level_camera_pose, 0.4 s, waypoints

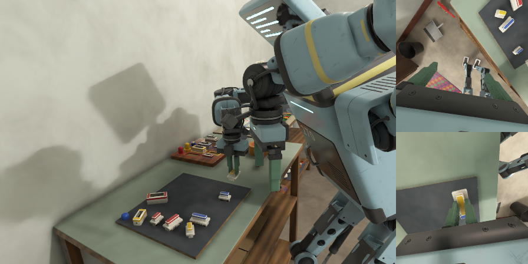R 99 441 875, 0 100 0, 87 0 -50, 14. L 132 271 517, 0 100 0, -2 0 100, 110. Base. Camera 539, -3 30 95, 100 9 0
R525610469500600500587500450014 L533568379500600500498500600110 B500500500

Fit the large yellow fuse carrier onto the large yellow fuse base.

R513603504501600500600499495000
